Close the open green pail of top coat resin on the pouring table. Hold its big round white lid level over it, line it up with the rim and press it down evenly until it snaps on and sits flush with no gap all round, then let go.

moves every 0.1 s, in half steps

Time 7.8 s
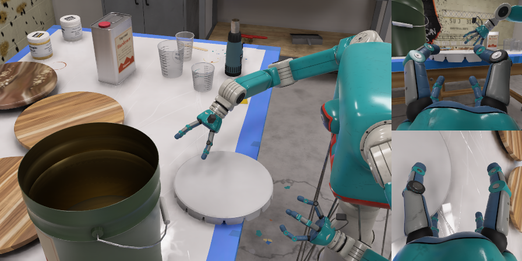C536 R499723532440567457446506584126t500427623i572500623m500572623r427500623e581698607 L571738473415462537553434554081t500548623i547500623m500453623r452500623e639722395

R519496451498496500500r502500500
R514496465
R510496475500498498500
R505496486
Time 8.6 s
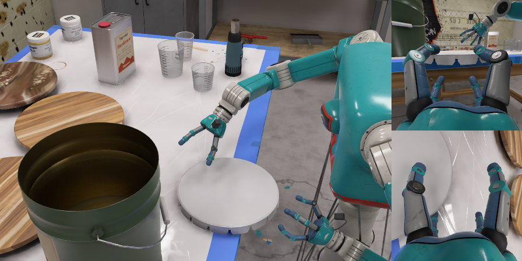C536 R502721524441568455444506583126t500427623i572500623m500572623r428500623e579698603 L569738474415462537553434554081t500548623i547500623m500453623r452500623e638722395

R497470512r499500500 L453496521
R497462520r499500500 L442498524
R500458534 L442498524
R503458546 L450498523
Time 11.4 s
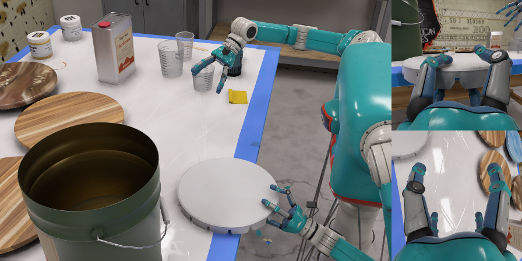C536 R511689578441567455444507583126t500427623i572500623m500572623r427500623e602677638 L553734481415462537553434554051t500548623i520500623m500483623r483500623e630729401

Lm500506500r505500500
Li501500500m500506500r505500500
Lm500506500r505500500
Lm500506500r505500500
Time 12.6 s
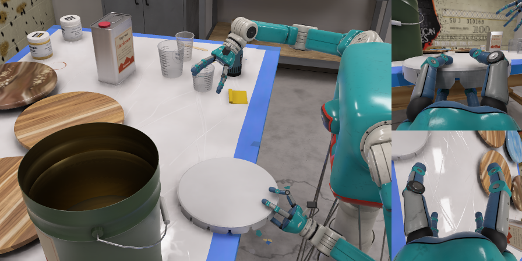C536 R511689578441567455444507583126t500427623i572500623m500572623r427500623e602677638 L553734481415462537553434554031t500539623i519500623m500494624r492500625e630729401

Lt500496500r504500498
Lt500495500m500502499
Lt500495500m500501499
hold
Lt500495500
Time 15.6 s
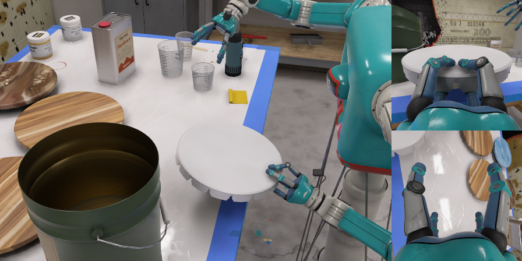C536 R511659579441567455444507583126t500427623i572500623m500572623r427500623e601653636 L553704481415463537552434554005t500513620i513500620m500495622r495500623e631701401

R502456498e500464498 L500454500e496458500
R502454498e498464496 L500452500t500478484m499539455r542500450e496458500
R502454500e498466496 L502454500502500504500e496458498
R502464500e500470496 L502462500e492460499
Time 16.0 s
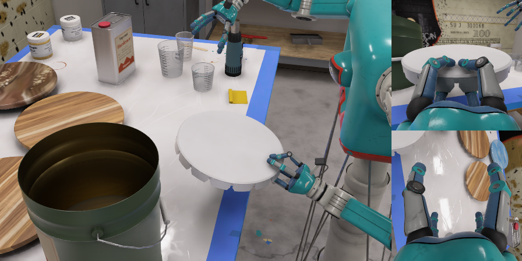C536 R511650578441567455444507583126t500427623i572500623m500572623r427500623e601646635 L553695481415463537552434554005t500513620i513500620m500495622r495500623e631692401

R502474500e502478496 L500474500i467499471m499539454e492468499
Re500494496 L500486502e494484500
Le496498500
hold
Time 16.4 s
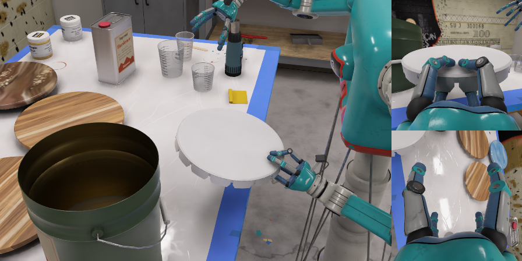C536 R511649579441567455444507583126t500427623i572500623m500572623r427500623e601643634 L553694481415463537552434554005t500513620i513500620m500495622r495500623e630688402

Lt499478485i467499472m499539454r542499449
Li467499472m499539454
L500494498t499479485i467499472m499539453r542499448
L494486498500504502500
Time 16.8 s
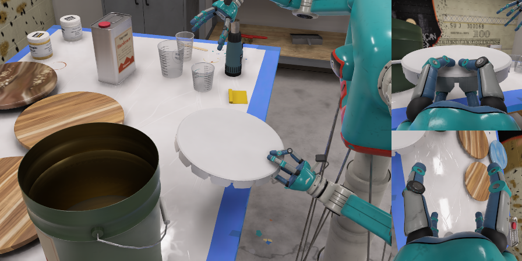C536 R511648579441567455444507583126t500427623i572500623m500572623r427500623e601643634 L552693481415463537552434554005t500513620i513500620m500495622r495500623e630688402

L484474499500506502500t499478485i467499472m499539453r542499448
L472462498498510500500t499478485i467499472m499539453r542499448
L464452496498512498500t499479485i467499472m499539452r542499447
L454440495496516498500t499479485i467499472m499539452r542499447
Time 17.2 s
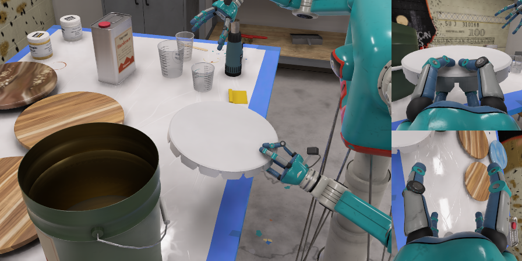C536 R511648579441567455444507583126t500427623i572500623m500572623r427500623e601643634 L546685481417466545555434551006t500514620i513500620m500495622r495500623e627686397

L444428494496520498500t499479485i467499472m499539452r542499447
L436420494496522496500i467499473m498539452r542499447
L434416494496524496500t499479486i467499473m498539452r542499447
L440420494496522496500t499479486i467499473m498539452r542499447
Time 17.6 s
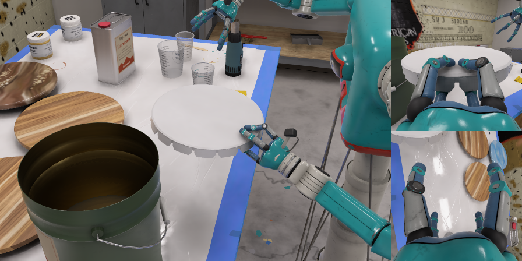C536 R511648579441567455444507583126t500427623i572500623m500572623r427500623e601643634 L533669480426471560561434544006t500514621i513500621m500495622r495500623e620684392

L446426496496520496500t499479486i467499473m498539451r542499446
L448426497496520498500t499479486i467499473m498539451r542499446e510548597
L440422494496520496500t499479486i467499473m498539451r542499446e472544594
L433418488496522494500t499479486i467499473m498539451r542499446e408516532
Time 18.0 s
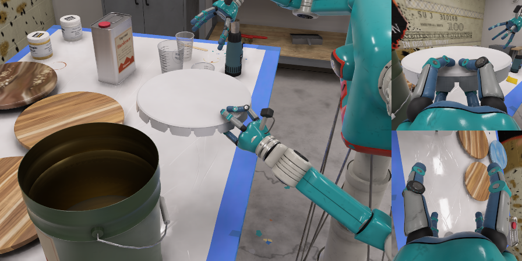C536 R512648579441567455444507583126t500427623i572500623m500572623r427500623e601643634 L521654479435477572565433537006t500514621i513500621m500495622r495500623e618692408

L425420479496524494500t499479486i467499473m498539451r542499446e371490477
L424424471498518496500i467499473m498539450e374474462
L426428467500504498500t499479486i467499473m498539450r542499445e397472475
L428434461502494502500t499479485i467499472m500538456r542499444e420474491
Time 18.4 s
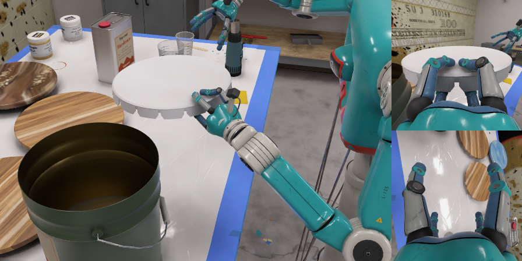C536 R511648578441567455444507583126t500427623i572500623m500572623r427500623e601643634 L506641474442482580565432532006t500514621i513500621m500495622r495500623e592688402

L429442453502488502500t499479485i467499472r542499444e436476494
L428452443502486502500t499479486i467499473e447476490
L430462433502486502500e457474487
L437470426504486502500e469476482
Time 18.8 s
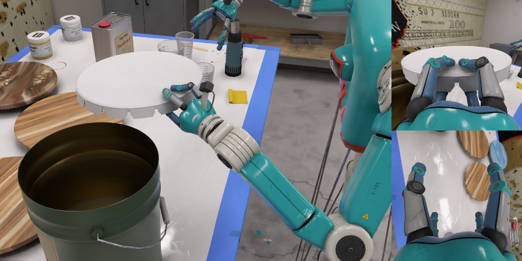C536 R511648578441567455444507583126t500427623i572500623m500572623r427500623e601643634 L490631463435483574562432538006t500514621i513500621m500495622r495500623e579682399

L445476418504486502500e481478479
L456486411502486502500e491482479
L466496406502486502500e505490480
L478508402502484502500t499480486i467499473r542499443e517496481
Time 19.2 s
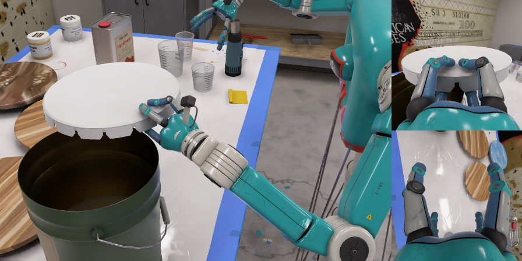C536 R511648579441567455444507583126t500427623i572500623m500572623r427500623e601643634 L478629441427482566557431545006t500514621i513500621m500495622r495500623e577678394

L490514405502484504500t499480486i467499473e523502485
L496514414502486504500t499480486i467499473r542499442e523506491
L499512428502490502500t499480486i468499473e516506495
L500510442502492502500t499480487i468499474e512504499
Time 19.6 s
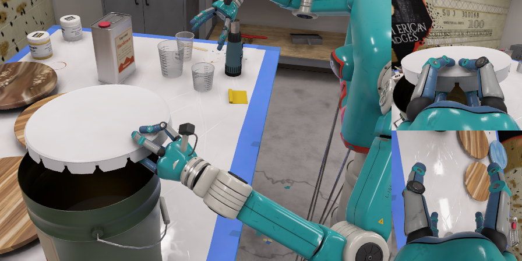C536 R511648578441567455444507583126t500427623i572500623m500572623r427500623e601643634 L477633423422482559553432550006t500514621i513500621m500495622r495500623e582678390

L499506458502494502500t499480487i468499474m500539456e508504503
L500502472502496502500e504504504
L503498488e502504504
L502496498502498502500t499479486i467499473m500539453r541500450e502504504
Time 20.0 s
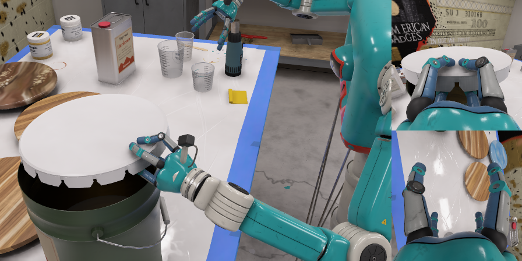C536 R511648578441567455444507583126t500427623i572500623m500572623r427500623e601643634 L476634418420482557552432551006t500514621i513500621m500495622r495500623e583678390

Lt499479485i467499472r541500449e500504506
Lt499479486i467499473
L502492500502500502500t499479485i467499472m500539451r541500453
L494490498498500498500t499479486i467499473m500539452r541500449
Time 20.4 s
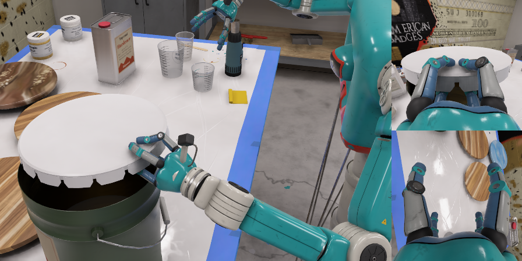C536 R511648579441567455444507583126t500427623i572500623m500572623r427500623e601643634 L476634418420483557551431552006t500514621i513500621m500495622r495500623e583678390

L486486495494500494500t499479485i467499472m500539450r541500453
L480484495493500489500t499479485i467499472
L476484494491500485500t499479486i467499472
L472486492489500485500t499479486i467499473
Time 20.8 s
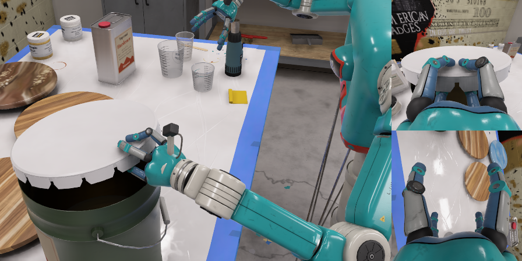C536 R511648578441567455444507583126t500427623i572500623m500572623r427500623e601643634 L471632417419494558545430556006t500514621i513500621m500495622r495500623e579670384

L476494492491500489500t499479486i468499473
L488510495496500496500t499480486i468499473r541500449
L498520500t499479486i468499473m500539449r541500453
L502520500t499479486i468499473
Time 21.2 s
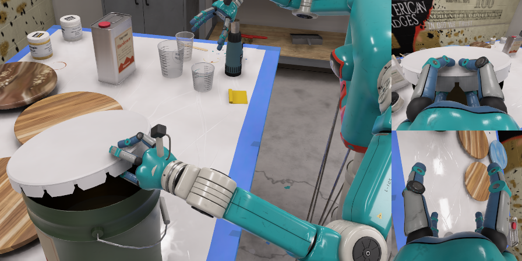C536 R511648579441567455444507583126t500427623i572500623m500572623r427500623e601643634 L467636416419502558541431559006t500514621i513500621m500495622r495500623e576667382

L504512500t499479486i467499472m501539453r541500448
Lt499479486i467499472m501539451r541500453
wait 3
Lt499479486i467499472m501539450
L504494500
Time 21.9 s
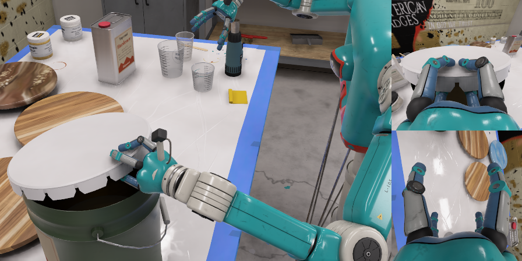C536 R511648578441567455444507583126t500427623i572500623m500572623r427500623e601643634 L467637416419502558541431559006t500514621i513500621m500495622r495500623e576668383

L506492500
hold
hold
Lt499479486i467499473m501539449
hold
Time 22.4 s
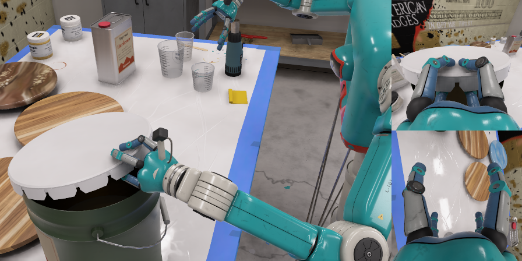C536 R511648578441567455444507583126t500427623i572500623m500572623r427500623e601643634 L468637416419502558541431559006t500514621i513500621m500495622r495500623e577668383

L504496498
L508496497
L512496495
L513494493
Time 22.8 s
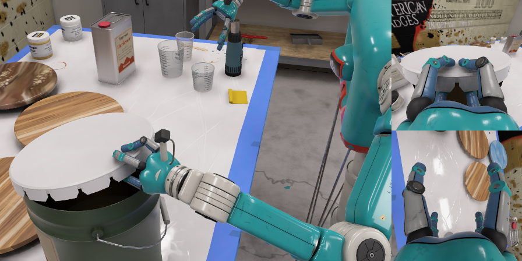C536 R511648578441567455444507583126t500427623i572500623m500572623r427500623e601643634 L469637415419502558541431559006t500514621i513500621m500495622r495500623e578668382

L510494495
L510496495t499479486i468499473m500540448
L510496495
L510496495
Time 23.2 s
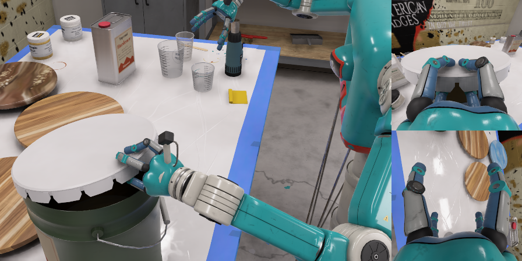C536 R511648579441567455444507583126t500427623i572500623m500572623r427500623e601643634 L471637414419502558541431559005t500514621i513500621m500495622r495500623e579668381

L504496500
L502494500
hold
Lt499480487i468499474m500540447
hold
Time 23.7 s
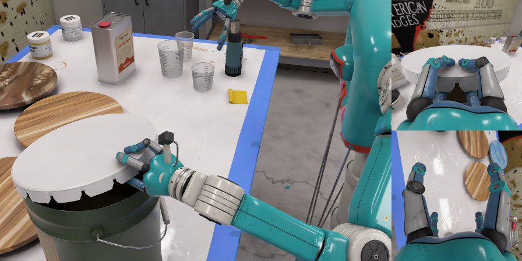C536 R511648579441567455444507583126t500427623i572500623m500572623r427500623e601643634 L470637414419502558541431559005t500514621i513500621m500495622r495500623e579668381

hold
L504492498i469499476m500539451r540500456
L504490498502500498500t500490495i483499491m500525480r524500483
L504484496t500501500i499500500m500501500r501500500
L506486496502500500500t500502500i501500500m500498500r498500500
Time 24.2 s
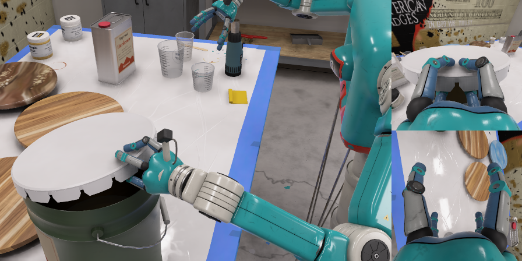C536 R511648579441567455444507583126t500427623i572500623m500572623r427500623e601643634 L470636414419503558540430559008t500515621i514500622m500493623r494500624e579667381

L506492496502500500500t500500499i500500499m500500499r500500499
L506496496t500501500i501500499m500500499r501500499
hold
L506496498t500511501i511500501m500486499r487500498
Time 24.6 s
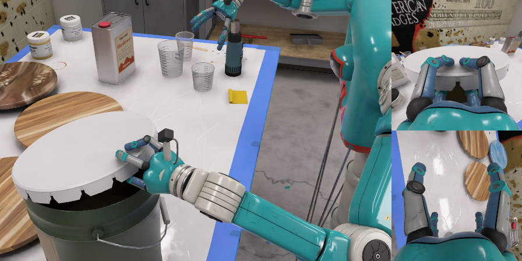C536 R511648579441567455444507583126t500427623i572500623m500572623r427500623e601643634 L471636414419503558539429559011t500516621i515500621m500491623r491500625e579667380

Lt500506501i506500501r486500497
L504494498t500513501i514500502m500477499r476500496
L504494498t500506501i506500501
L504496498498500498500t500512501i513500501m500478499r478500497
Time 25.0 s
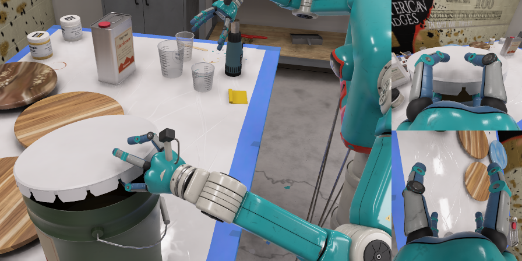C536 R511648579441567455444507583126t500427623i572500623m500572623r427500623e601643634 L471635413419503558540429559046t500529623i527500623m500470622r469500621e580667380

L504496498t500507501i508500501m500484499r484500498
L506494498t500508500i509500500m500484498r485500498
Lt500506500i507500500m500494501r488500499
L506496498i506500500m500501502r492500500
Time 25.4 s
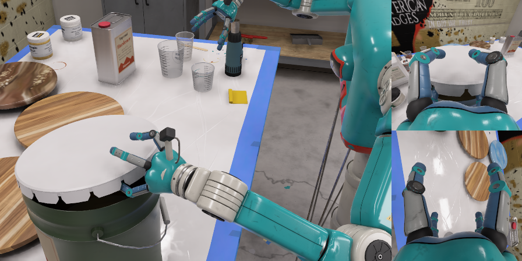C536 R511648579441567455444507583126t500427623i572500623m500572623r427500623e601643634 L472635413419504558539430559070t500537623i536500623m500454621r453500619e580667379

Lt500506500i507500500m500502502r493500501
L504494498t500504500m500502501r497500502
L504494498500500498500t500505500i506500500m500498501r498500502
L506494498t500504500i505500500r500500502
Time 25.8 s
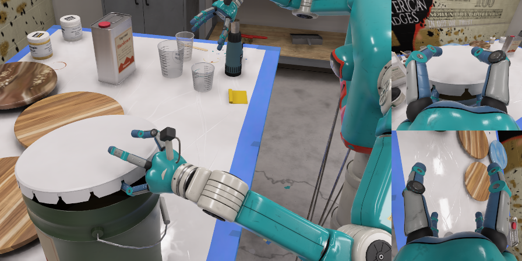C536 R511648579441567455444507583126t500427623i572500623m500572623r427500623e601643634 L472635413419504558539429559074t500543623i542500623m500456623r446500621e580666379

L506496498t500505500i506500500m500496500r501500502
Lt500505500i505500500m500496500r501500502
L504496498t500505500i505500500m500496500
L504494498t500505500i505500500m500495500r499500501
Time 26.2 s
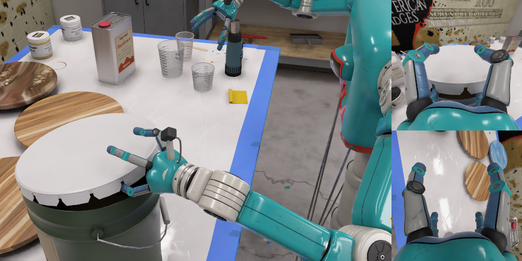C536 R511648579441567455444507583126t500427623i572500623m500572623r427500623e601643634 L472635413419504558539429559085t500550623i549500623m500451623r445500623e580666379

L504494498498500498500t500504500i505500500m500495500
L506494498i503500500m500497500r500500501
L506496498r502500501
L508500495
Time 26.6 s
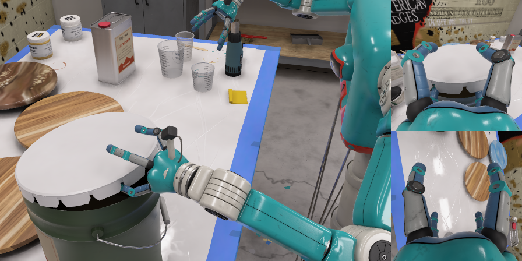C536 R511648579441567455444507583126t500427623i572500623m500572623r427500623e601643634 L473634412419505558538430560092t500553623i552500623m500448623r444500624e581666378

L515504491r503500500
L519506489r503500500
L521506487r504500500
L521510487
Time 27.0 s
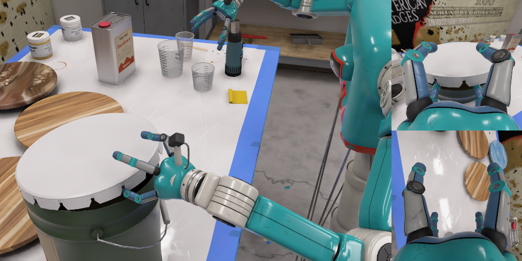C536 R511648579441567455444507583126t500427623i572500623m500572623r427500623e601643634 L476637410419505558538430560093t500553623i552500623m500447623r446500624e584667378

L519510487r503500499
L519512487
L517514491
L512518495r502500500
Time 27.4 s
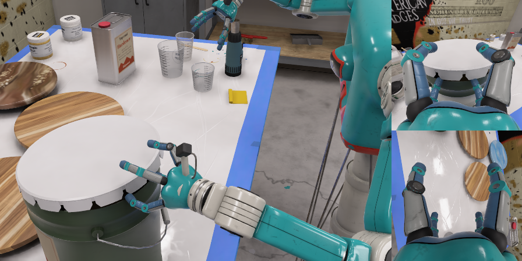C536 R511648578441567455444507583126t500427623i572500623m500572623r427500623e601643634 L479640408418505558538430560093t500553623i552500623m500446623r447500623e588669378

L508522497
L506522498m500502500
L504522500m500501500
L502522500
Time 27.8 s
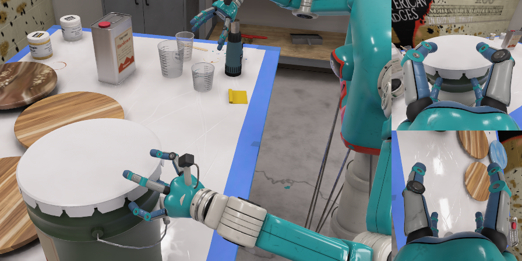C536 R511648578441567455444507583126t500427623i572500623m500572623r427500623e601643634 L480645408418505558538430560093t500553623i552500623m500447623r447500623e590671379

L504522498
L506522496r503500500
L510520495
L510518495r502500500
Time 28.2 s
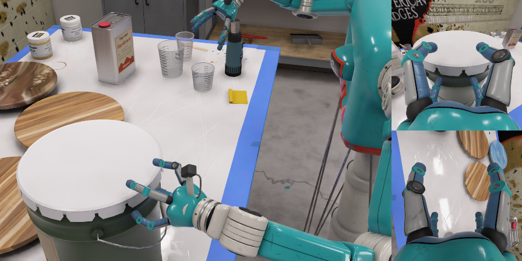C536 R511648579441567455444507583126t500427623i572500623m500572623r427500623e601643634 L481651407418505558538430560092t500553623i552500623m500447623r449500623e592674381

L508512495r499500500
L506506496
Lr498500500
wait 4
L500498500
hold
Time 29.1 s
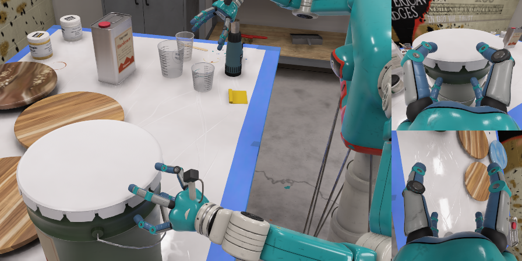C536 R511648579441567455444507583126t500427623i572500623m500572623r427500623e601643634 L482653406418505558538430560092t500553623i552500623m500447623r447500623e593675382

L500498500
hold
hold
L513486493t500504500i504500500m500496500r496500500
L521472485t500512500i513500500m500488500r488500500
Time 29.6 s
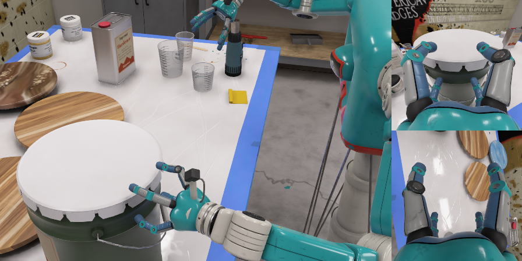C536 R511648579441567455444507583126t500427623i572500623m500572623r427500623e601643634 L482652406418505558538429560094t500553623i553500623m500446623r447500623e594674381

L517450487t500517500i520500500m500481500r481500500
L506432494r484500500
L492422505498500498500t500508500
L477422517496500494500t500504500e460452473
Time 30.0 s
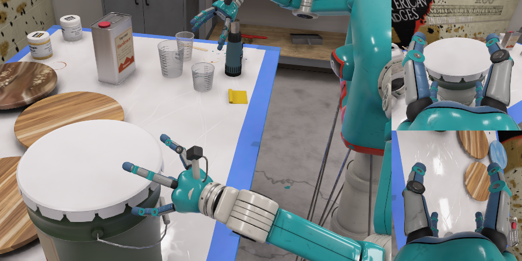C536 R511648578441567455444507583126t500427623i572500623m500572623r427500623e601643634 L483637405419507558537430561126t500571623i573500623m500428623r427500623e592668375

L460444529491500485500
L443468540484500475500
L437480544478500470500
L435484544478500470500
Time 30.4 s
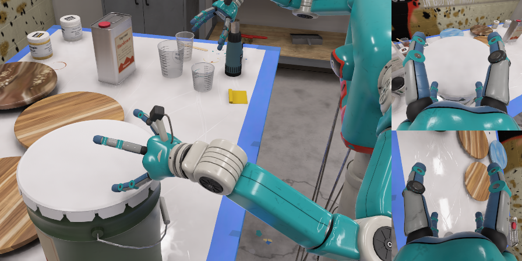C536 R511648579441567455444507583126t500427623i572500623m500572623r427500623e601643634 L471631414422529556525432569126t500573623i573500623m500427623r427500623e577652371

L435486546478500468500
L437488544478498468500
L443492540478498470500
L447498539478500470500
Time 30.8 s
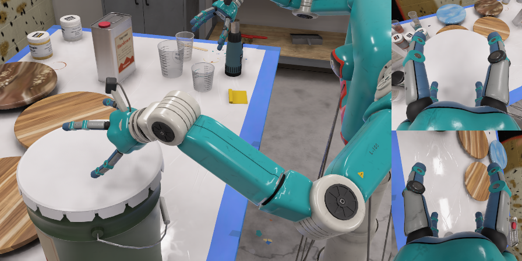C536 R511648579441567455444507583126t500427623i572500623m500572623r427500623e601643634 L457631423432555548509441580126t500573623i573500623m500427623r427500623e558636377

L453502537478500468500
L460506533478500468500
L462508532480500471500
L462510530480500471500
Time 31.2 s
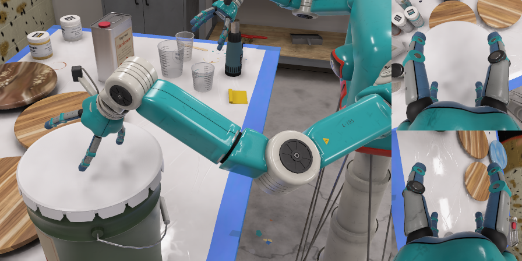C536 R511648579441567455444507583126t500427623i572500623m500572623r427500623e601643634 L448634430447576538497454589126t500573623i573500623m500427623r427500623e542625392

L462510530480500471500
L464510530480500473500
L474510522483500479500
L483508515489500485500
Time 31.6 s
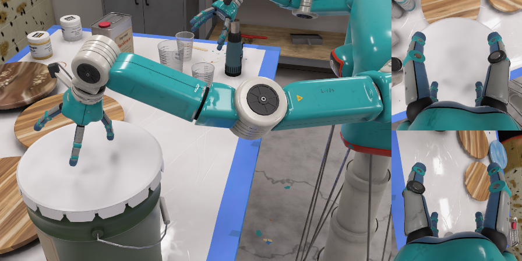C536 R511649579441567455444507583126t500427623i572500623m500572623r427500623e601643634 L441637436463589527490467594126t500573623i573500623m500427623r427500623e531612414

L489510507493500489500
L496512506
L500516502
L500514496498498500500
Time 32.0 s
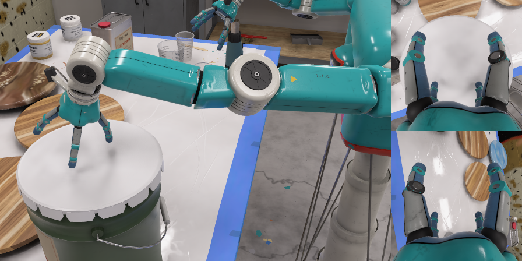C536 R511648579441567455444507583126t500427623i572500623m500572623r427500623e601643634 L439640437466591525489470595126t500573623i573500623m500427623r427500623e529606425

hold
hold
hold
hold
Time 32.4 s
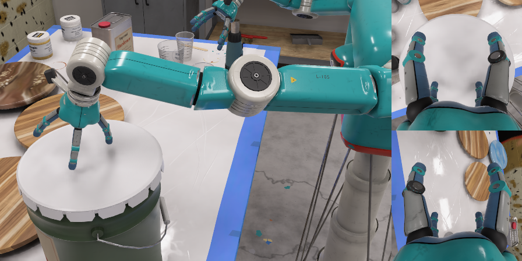C536 R511648579441567455444507583126t500427623i572500623m500572623r427500623e601643634 L439641437466591524489471595126t500573623i573500623m500427623r427500623e529606425

L502502498
L502506498
L502508498
L502508500
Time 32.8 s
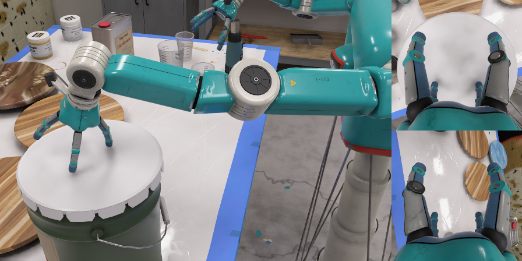C536 R511648579441567455444507583126t500427623i572500623m500572623r427500623e601643634 L439643437466591524489470595126t500573623i573500623m500427623r427500623e529608424

L502508500
L502508498
L502510498
L502516498
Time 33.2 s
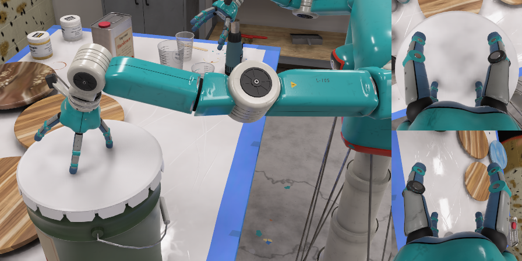C536 R511648579441567455444507583126t500427623i572500623m500572623r427500623e601643634 L439643437466591524489470595126t500573623i573500623m500427623r428500623e529609423

L502520498
L500524498
L498530498
L496534498r497500499
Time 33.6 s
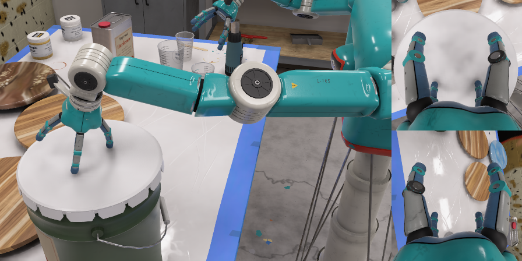C536 R512648579441567455444507583126t500427623i572500623m500572623r427500623e601643634 L440643437466591525489470595126t500573623i573500623m500427623r431500624e529609423

L496540498r496500499
L494544496r494500498
L492550495
L496500498500500500500m500501501r491500497
